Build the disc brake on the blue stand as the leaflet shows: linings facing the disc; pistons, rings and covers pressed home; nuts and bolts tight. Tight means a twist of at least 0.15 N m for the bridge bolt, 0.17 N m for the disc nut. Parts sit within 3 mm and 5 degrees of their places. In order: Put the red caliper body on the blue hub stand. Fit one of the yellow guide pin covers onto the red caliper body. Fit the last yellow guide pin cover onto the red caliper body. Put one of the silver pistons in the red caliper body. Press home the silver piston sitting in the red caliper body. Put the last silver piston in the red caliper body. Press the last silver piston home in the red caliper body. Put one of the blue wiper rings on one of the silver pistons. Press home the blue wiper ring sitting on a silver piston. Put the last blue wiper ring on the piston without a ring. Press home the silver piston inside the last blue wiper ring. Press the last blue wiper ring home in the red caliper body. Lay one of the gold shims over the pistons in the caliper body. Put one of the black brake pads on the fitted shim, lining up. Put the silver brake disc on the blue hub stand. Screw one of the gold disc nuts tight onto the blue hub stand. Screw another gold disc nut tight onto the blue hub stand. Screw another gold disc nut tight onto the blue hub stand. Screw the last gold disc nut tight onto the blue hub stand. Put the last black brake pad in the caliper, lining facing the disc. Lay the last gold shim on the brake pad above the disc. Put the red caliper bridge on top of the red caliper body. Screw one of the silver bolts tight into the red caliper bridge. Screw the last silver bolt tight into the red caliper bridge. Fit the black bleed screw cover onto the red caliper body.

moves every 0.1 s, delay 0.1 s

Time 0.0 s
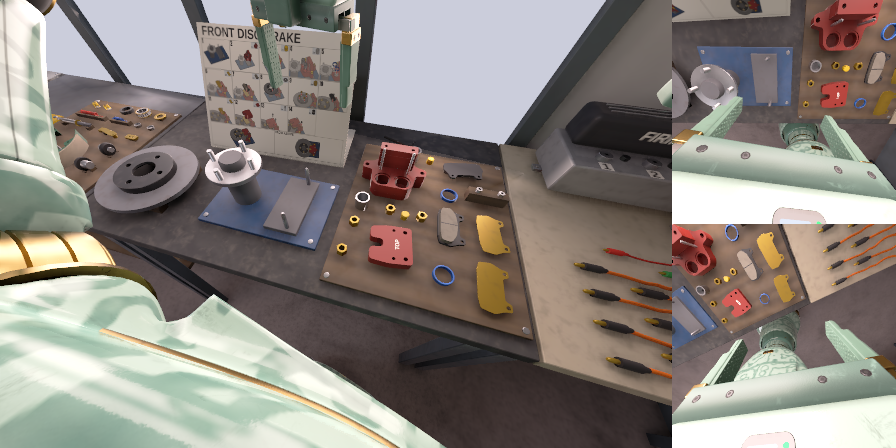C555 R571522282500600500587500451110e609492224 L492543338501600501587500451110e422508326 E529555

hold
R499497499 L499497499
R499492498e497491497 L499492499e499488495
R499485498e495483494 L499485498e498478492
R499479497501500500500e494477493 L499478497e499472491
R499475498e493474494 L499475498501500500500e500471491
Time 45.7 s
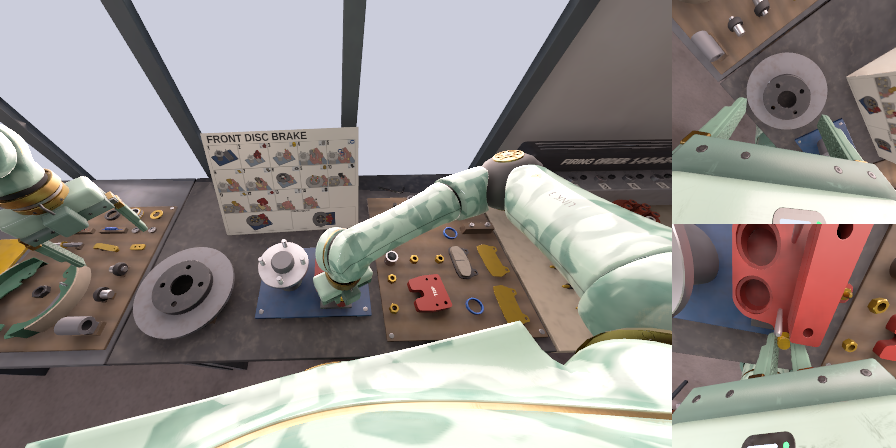C554 R504638294501600501590499544017e571567317 L391598307499600500569500572100e367529240 E488554

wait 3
R500499500
hold
R500500500
hold
hold
R500500500500500500511
hold
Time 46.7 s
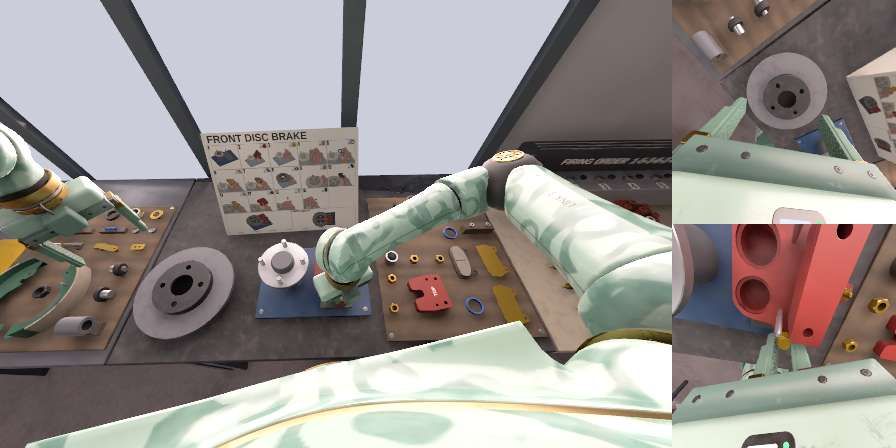C554 R504639294501600501590499544017e571567317 L391598307499600500569500572100e367529240 E488554

hold
hold
R500491500
R501477500
R501465500
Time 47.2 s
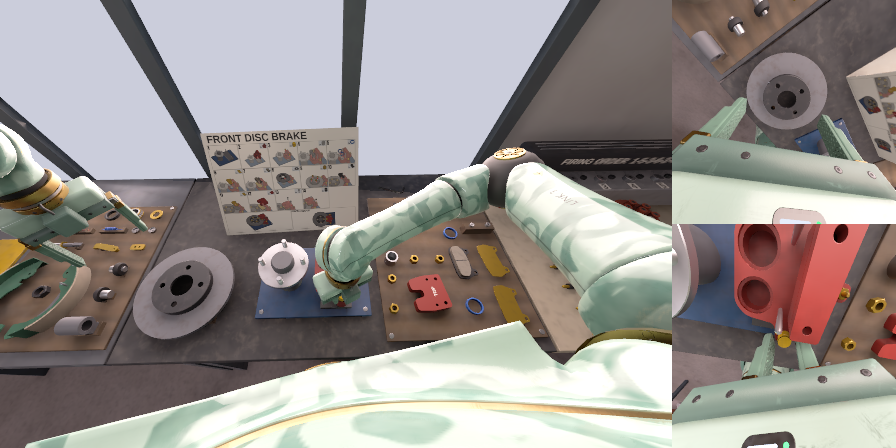C554 R504636294501600501590499544028e571566317 L391598307499600500569500572100e367529240 E488554

R501460500
R507463506500498500520e510474505
R518471514500494500500e525481499
R528487523499490500500
R536507530499487500500
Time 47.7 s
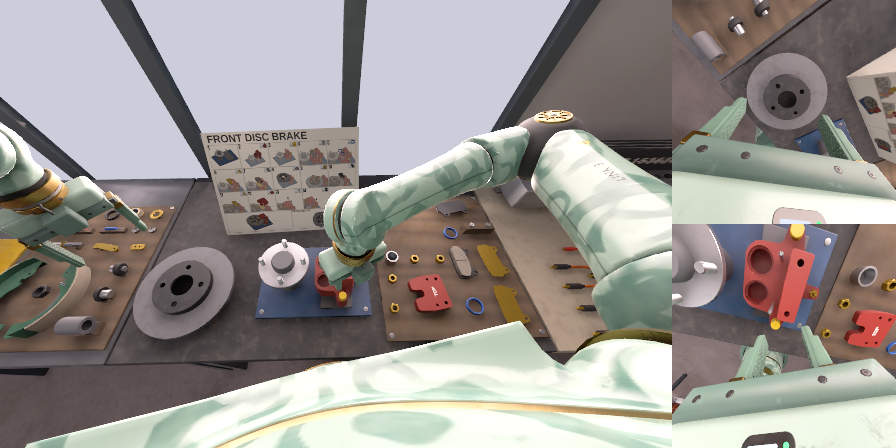C554 R509618298500600501587500549048e576553319 L391598307500600500569500572100e367529240 E488554

R540522534500486500500
R541526535500486500500
R541526534500486500500
R541526534500485500500
R536525530501487500500
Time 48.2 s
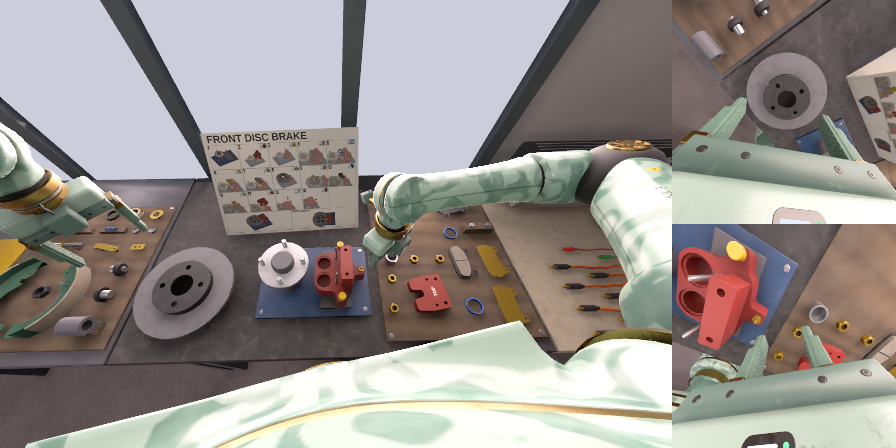C554 R528628315500600499574501567048e599557309 L391598307500600500569500572100e367529240 E488554

R526524522501491500500
R515519512500494500500
R506509504
hold
hold
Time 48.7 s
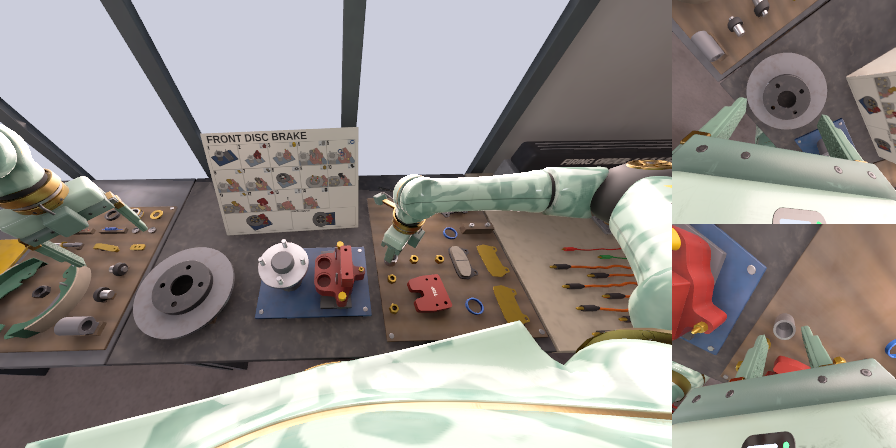C554 R540639324500600499563501578048e606561303 L391598307500600500569500572100e367529240 E488554

hold
R499500500
hold
hold
hold
R500500499
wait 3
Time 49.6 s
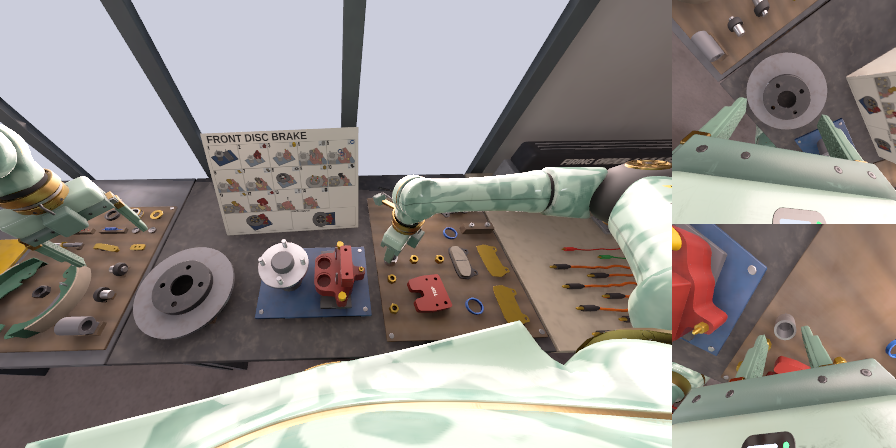C554 R540639324500600499563501578048e606561303 L391598307499600500569500572100e367529240 E488554

R501506500501500500500
R501513500
R501515500
R500513500
R500509500
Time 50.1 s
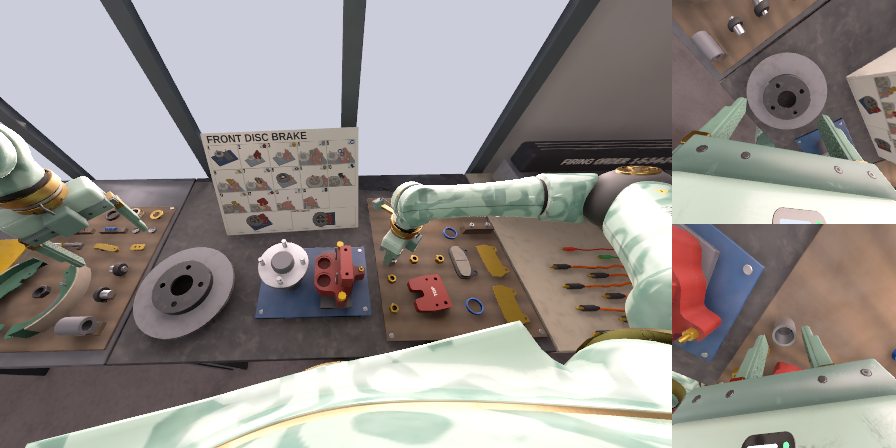C554 R540644324500600500563500578048e605563303 L391598307499600500569500572100e367529240 E488554

R500504500
hold
hold
R500500499500500500460
R500500499500500500460
R500500500500500500464
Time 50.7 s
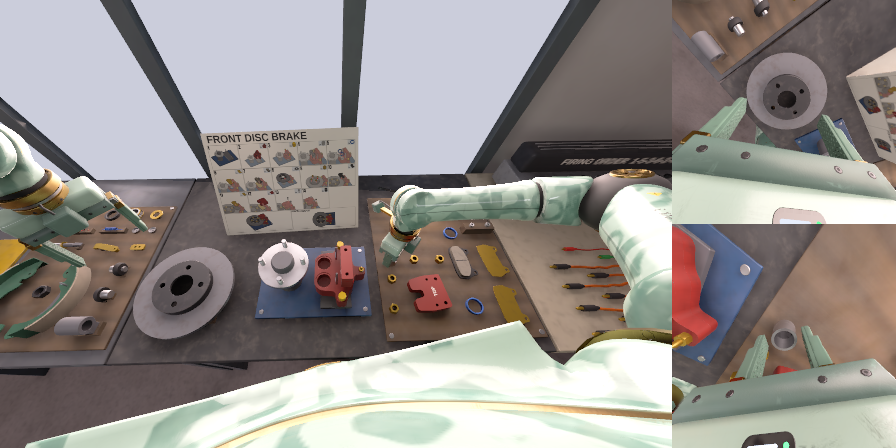C554 R540646325500600500563500578036e605564303 L391598307499600500569500572100e367529240 E488554

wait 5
R501500500
hold
hold
hold
R501485500
R500469500
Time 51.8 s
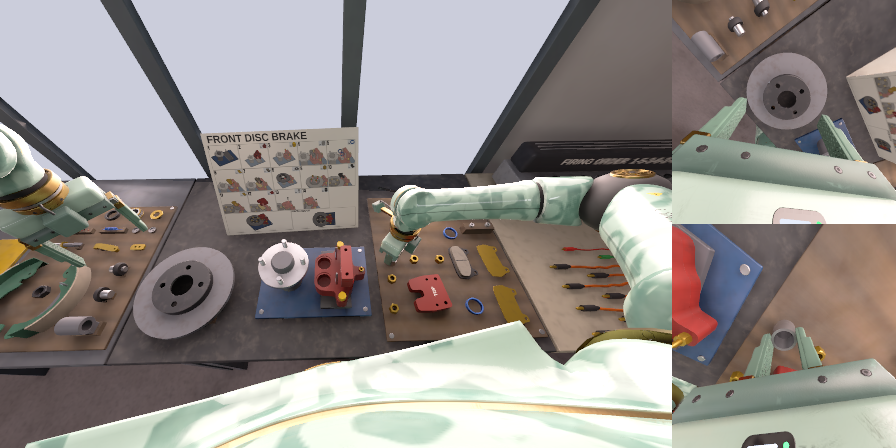C554 R541645324500600500563500578032e605564303 L391598307499600500569500572100e367529240 E488554

R495460499
R488459497
R475460496
R462463494
R450467493
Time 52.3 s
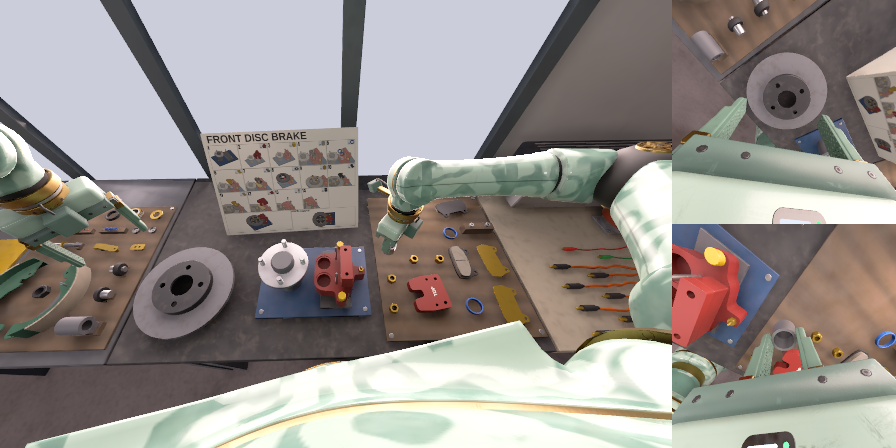C554 R533625323500600500563500578032e604556306 L391598308499600500569500572100e367529240 E488554

R444471492
R442473491
R443475491
R447486492
R453502492
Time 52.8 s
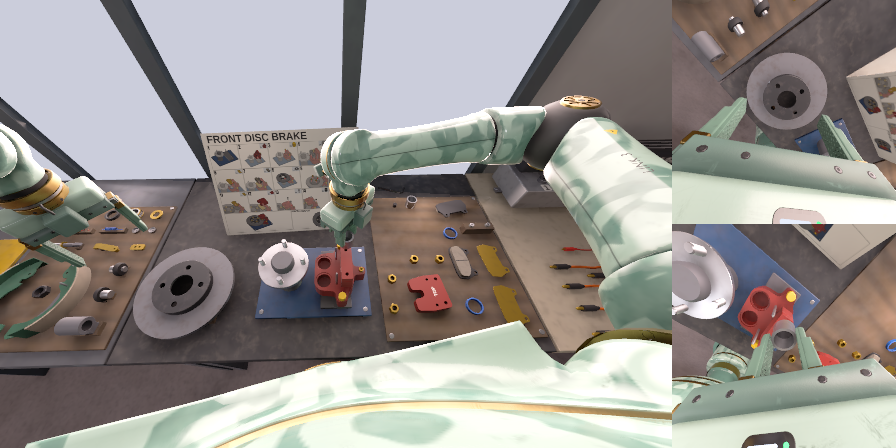C554 R504611319500600500563500578032e579548319 L391598307499600500569500572100e367529240 E488554

R470522495
R487537498
R497542499
R501538500
R501523500
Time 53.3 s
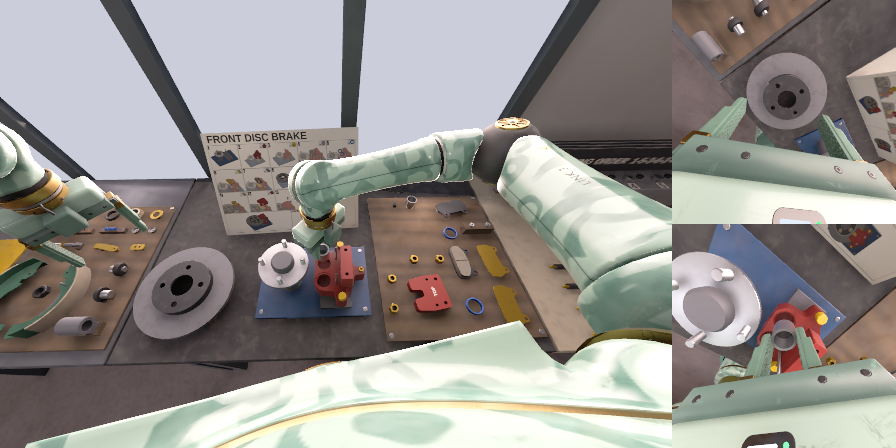C554 R492625317500600500563500578032e564556320 L391598307499600500569500572100e367529240 E488554

hold
hold
R501500499
hold
hold
hold
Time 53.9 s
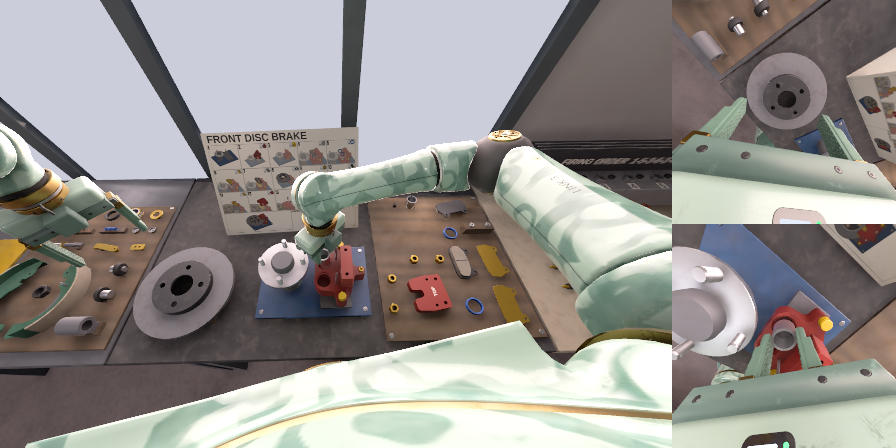C554 R493630318500600500563500578032e564560319 L391598307500600500569500572100e367529240 E488554

hold
R501503499
R501507498
R501509499
R501508499
R500510499
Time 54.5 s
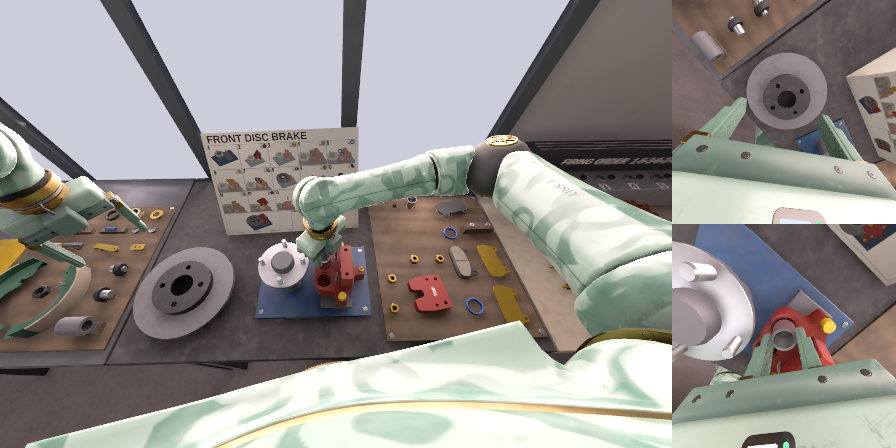C554 R493633317500600500563500578032e564562319 L391598307500600500569500572100e367529240 E488554

R500512500
R500512500
R500509500
hold
hold
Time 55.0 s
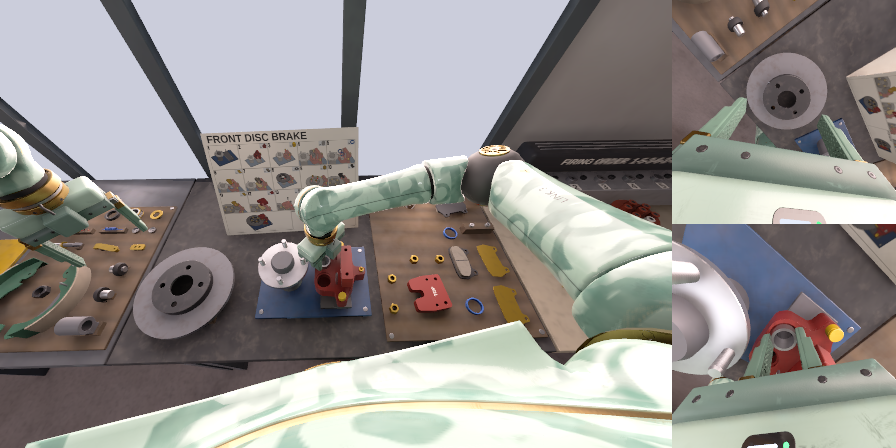C554 R493638317500600500563500578032e564565318 L391598307499600500569500572100e367529240 E488554

R501502500
hold
hold
R501501500
R501500500500500500510
R501500500500500500509
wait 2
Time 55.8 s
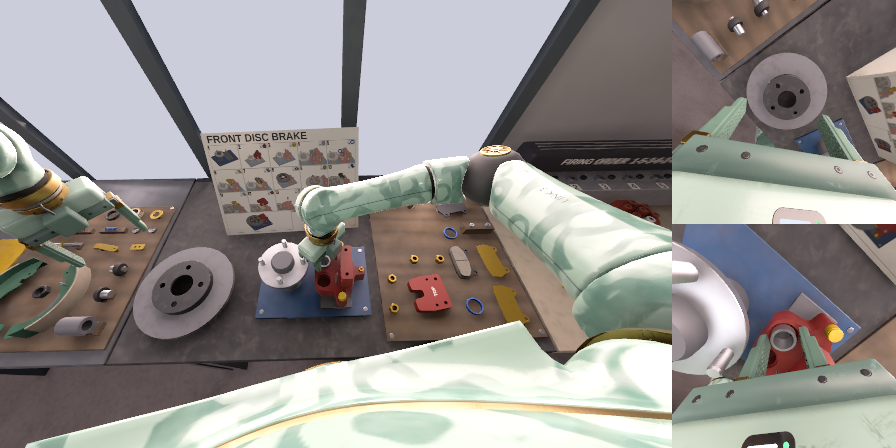C554 R493638317500600500563500578041e564565318 L391598307499600500569500572100e367529240 E488554

R500498499
R500494499
R500491499
R500492500501500499500
R500495500
hold
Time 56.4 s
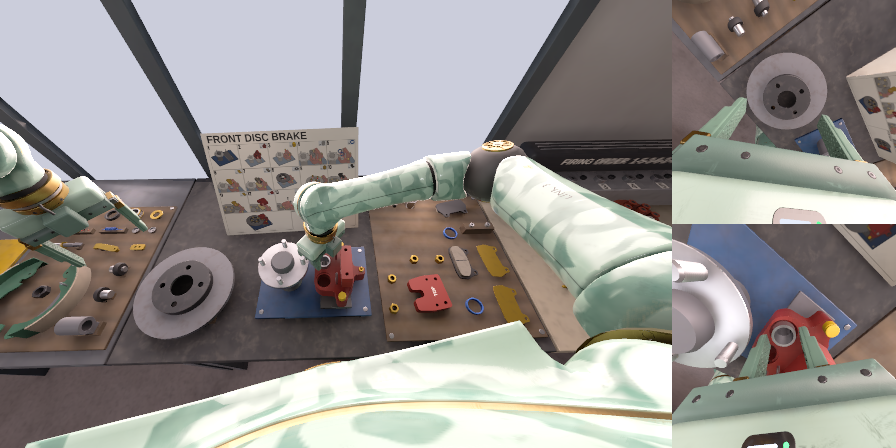C554 R493635317500600501563499578041e564563318 L391598307499600500569500572100e367529240 E488554

hold
R501500500500500500478
hold
hold
hold
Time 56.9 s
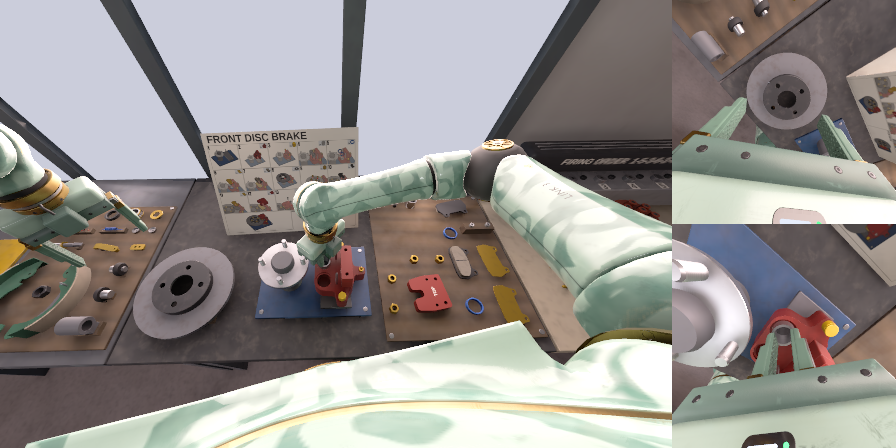C554 R493635317500600501563499578019e564563318 L391598307500600500569500572100e367529240 E488554

hold
R500502499
R500505499
R500507500
R500507500
R500510500
R501513500
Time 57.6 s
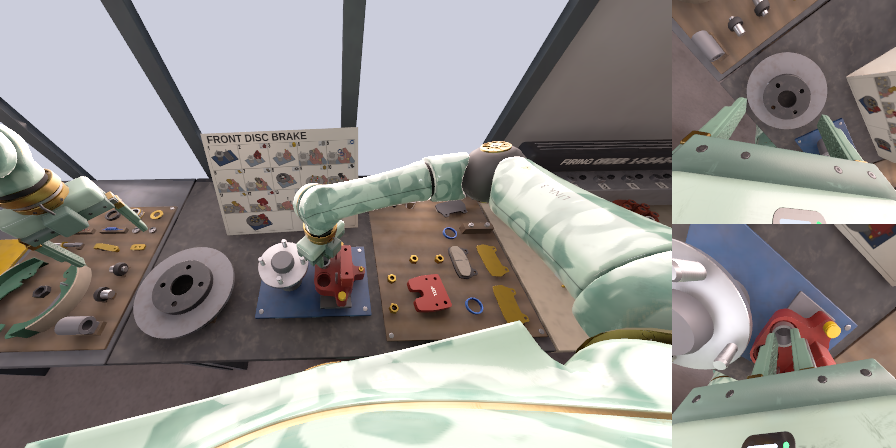C554 R493636318500600501563499578019e563564319 L391598308499600500569500572100e367529241 E488554

hold
R500513500
hold
hold
R500504500
R500496500
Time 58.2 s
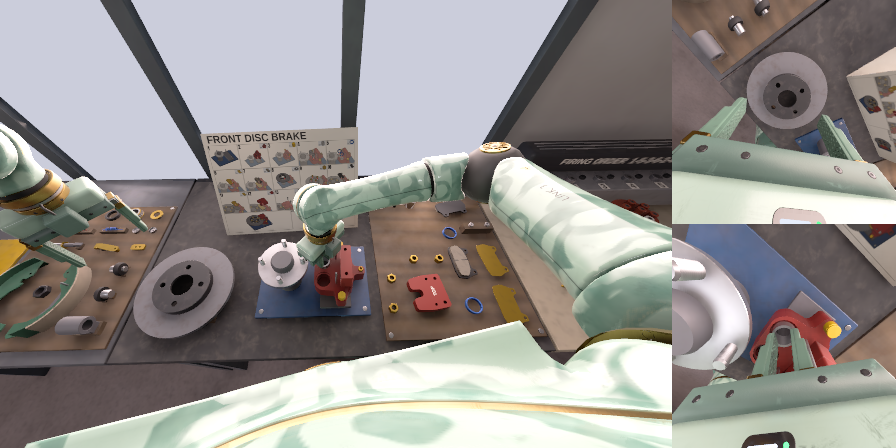C554 R493636318500600501563499578019e563564319 L391598308499600500569500572100e367529241 E488554

R500495500
R500495500
R501498499
hold
hold
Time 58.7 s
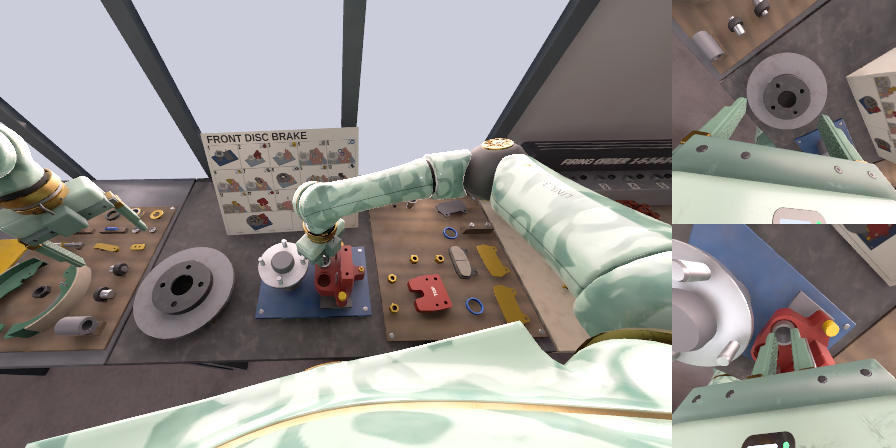C554 R493635317500600501563499578019e564563319 L391598308499600500569500572100e367529241 E488554

hold
R500483500e502493502
R501467500
R501458501
R504459503500500500529
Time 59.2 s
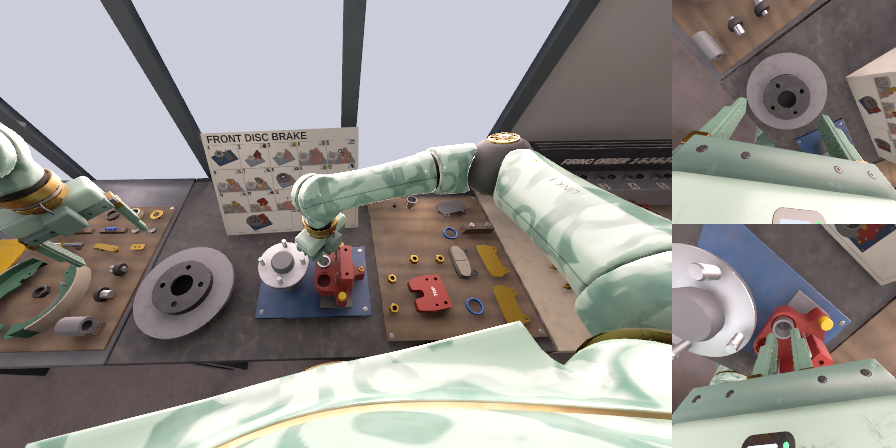C554 R493628317500600501563499578019e565559319 L391598307500600500569500572100e367529240 E488554

R516471513
R530487524
R540502533499500500500
R545511538
R547515539
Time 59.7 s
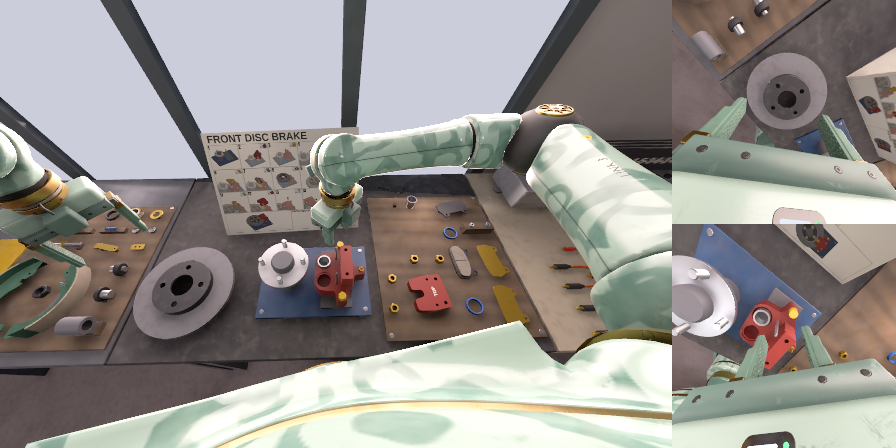C554 R502616324500600501563499578048e576551320 L391598307500600500569500572100e367529240 E488554

R547515539
R546514539
R546515539
R547514539
R547515539
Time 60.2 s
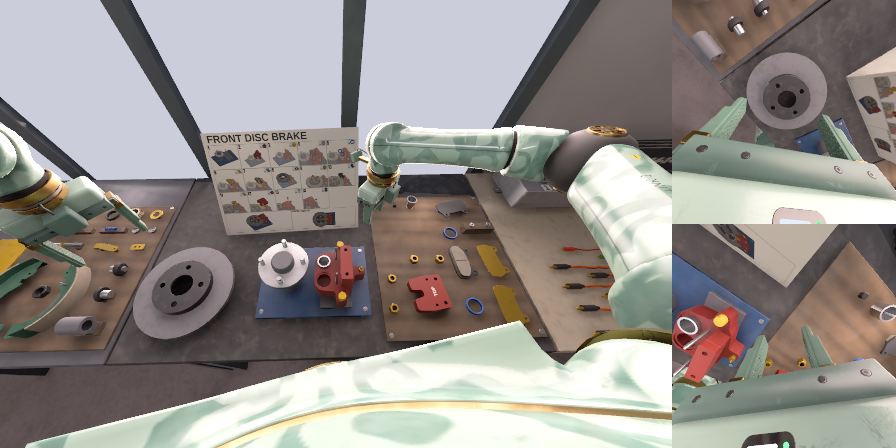C554 R526623345500600500563500578048e592555314 L391598307500600500569500572100e367529240 E488554

R546515539
R546515539500500500500
R546514540
R544514539
R535517530501500500500
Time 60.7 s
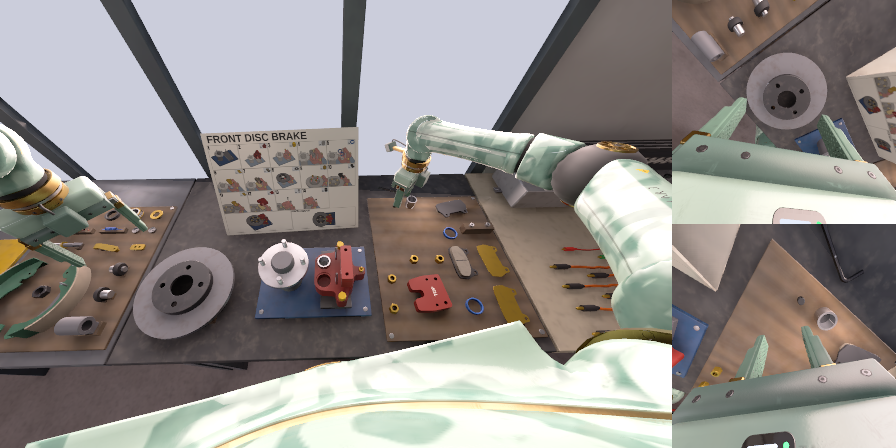C554 R554632368500600499563501578048e595559311 L391598307499600500569500572100e367529240 E488554

R524518521
R512512511
hold
R499500500
hold
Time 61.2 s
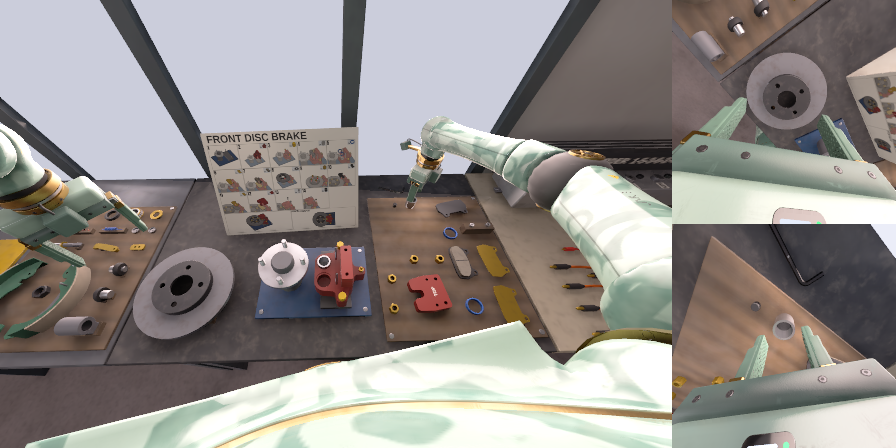C554 R566639378500600499563501578048e590563312 L391598307499600500569500572100e367529240 E488554

hold
hold
hold
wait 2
R500511501
R500520501
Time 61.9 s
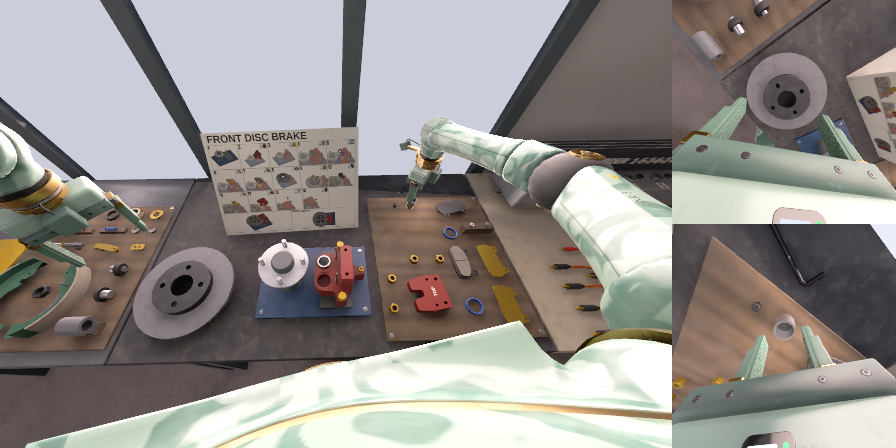C554 R566639378500600500563500578048e590563312 L391598307499600500569500572100e367529240 E488554

R500517500
R500507500501500500500
R500502500
hold
hold
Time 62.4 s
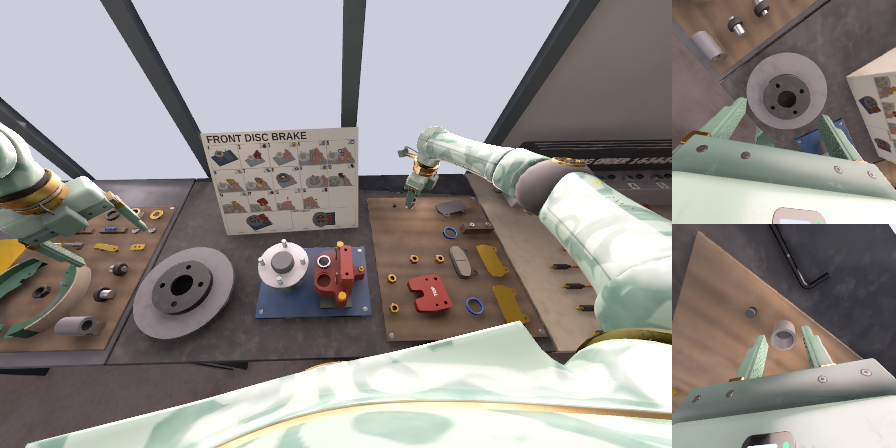C554 R566645378500600500563500578048e587567312 L391598307499600500569500572100e367529240 E488554

R500500500500500500460
R500500499500500500460
R500499499500500500463
hold
hold
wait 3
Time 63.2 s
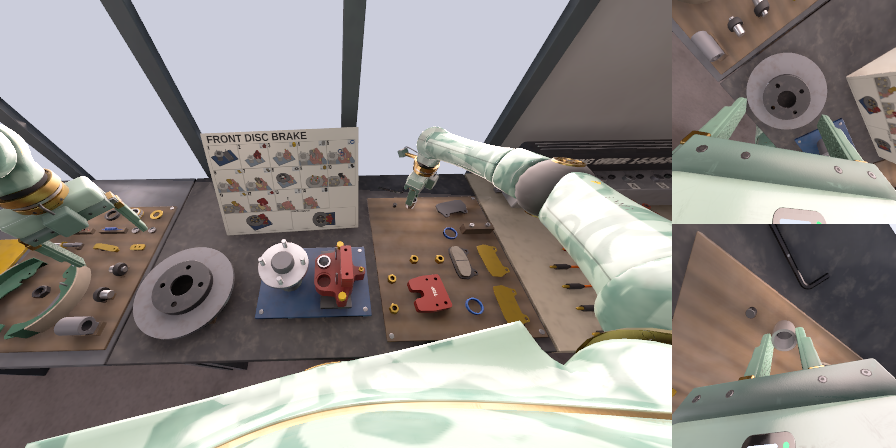C554 R566645378500600500563500578032e587567312 L391598307499600500569500572100e367529240 E488554

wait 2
R492487492
R483476482
R473473470
R464476461
R459477457
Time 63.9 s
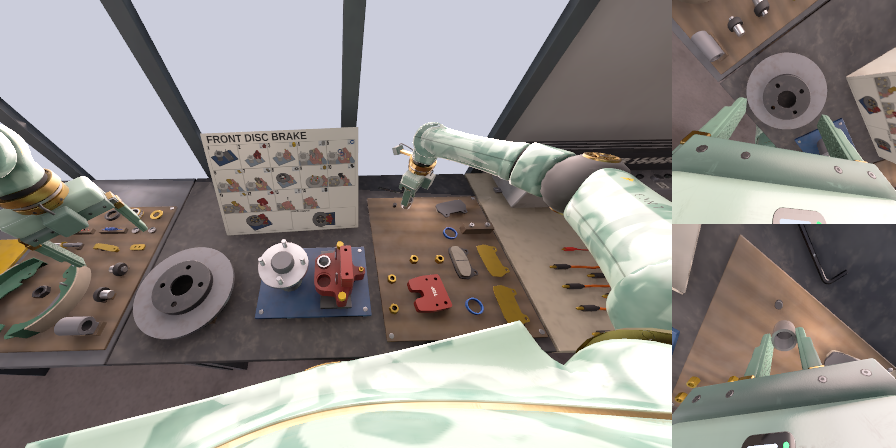C554 R559638371500600501563499578032e594563310 L391598307499600500569500572100e367529240 E488554

R458478456
R458478457e500487504
R458478456
R458477457
R458478457
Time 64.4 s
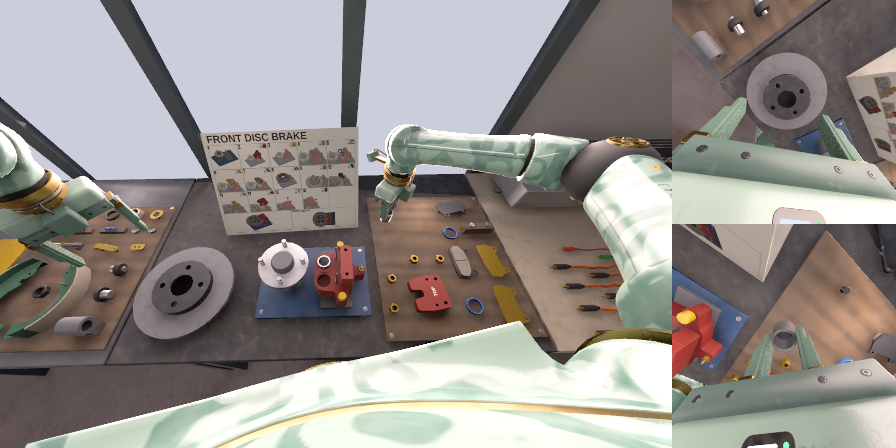C554 R537627350500600501563499578032e597557311 L391598307499600500569500572100e367529240 E488554

R458478457
R458478456499500500500
R459478456
R458478457
R458478457
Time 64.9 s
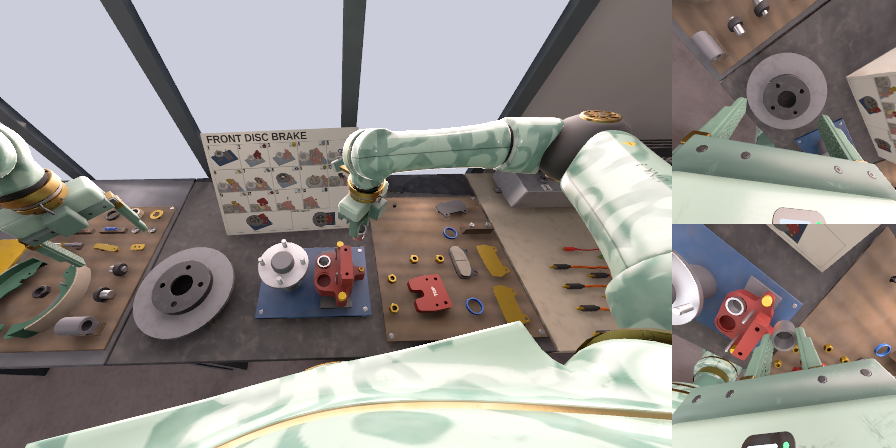C554 R513615325500600501563500577032e587551317 L391598307499600500569500572100e367529240 E488554

R459481458
R464494462
R470510469
R481527481
R492537492
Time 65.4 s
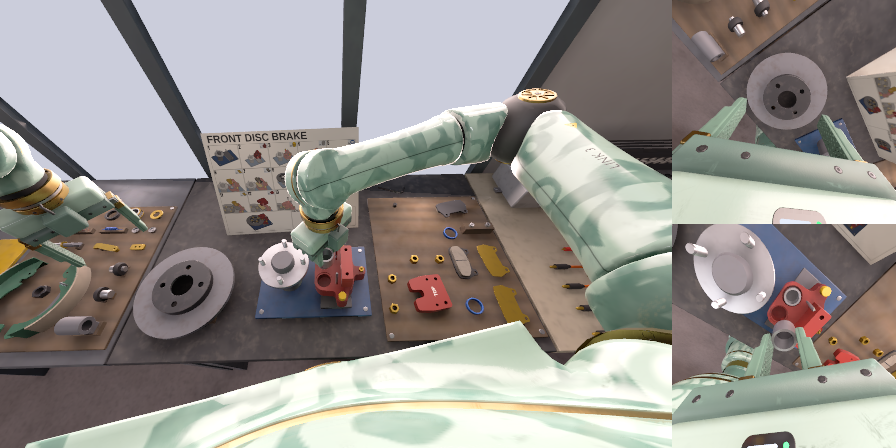C554 R494613306500600500563500578032e566547322 L391598307499600500569500572100e367529240 E488554

R498539497e498533494
R501536499
R501522500
hold
hold
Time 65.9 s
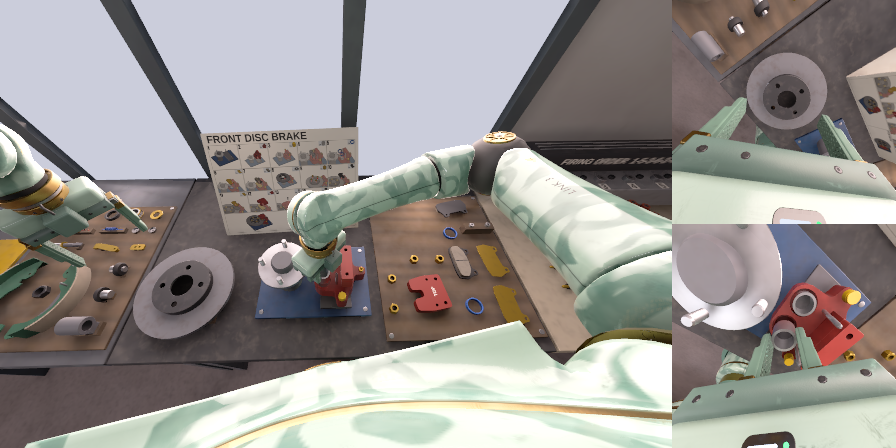C554 R493629305500600500563500578032e563560319 L391598307499600500569500572100e367529240 E488554

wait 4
R500504499
R501509498
R501510498
R501508500
R500510500
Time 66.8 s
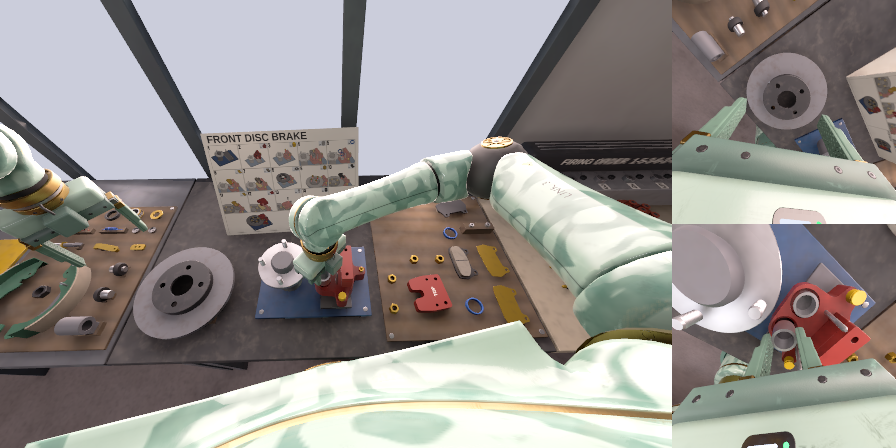C554 R493632305500600500563500578032e563562319 L391598307500600500569500572100e367529240 E488554

R500512500
R500512499
R500510500
hold
R500501499
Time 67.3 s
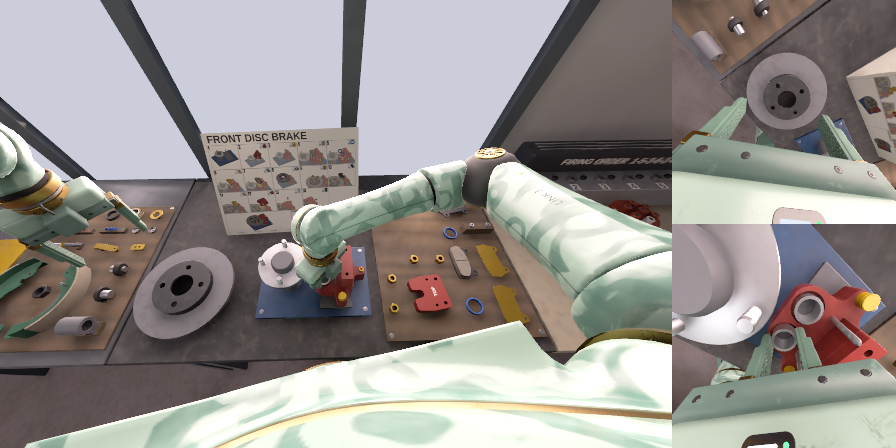C554 R493638305500600500563500578032e563566317 L391598307499600500569500572100e367529240 E488554

hold
hold
R500501499500500500510
R500501499500500500509
hold
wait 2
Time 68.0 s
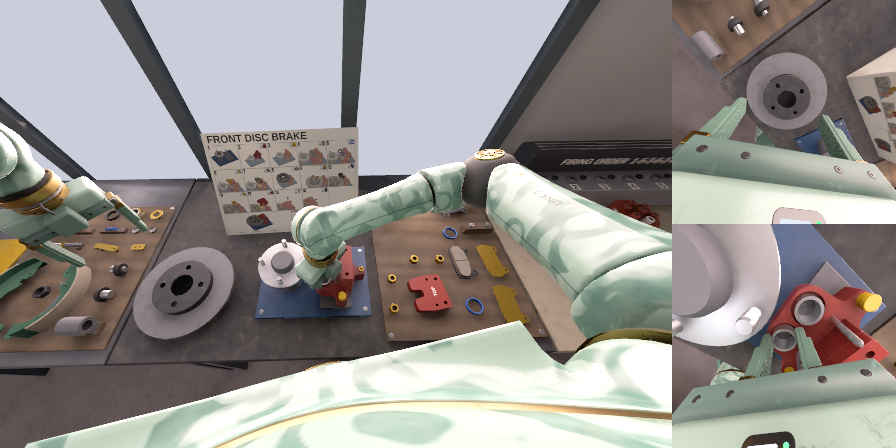C554 R493638305500600501563500578041e563567317 L391598308499600500569500572100e367529240 E488554

R500500500
R501497500
R501491500500500499500
R501489500
R500493499
R500497499
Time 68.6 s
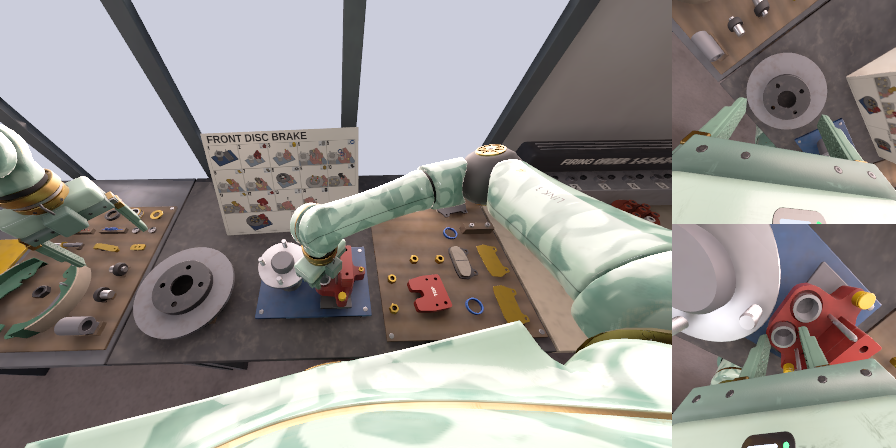C554 R493636305501600501563499578041e563565318 L391598307499600500569500572100e367529240 E488554

hold
hold
R500499500500500500478
hold
hold
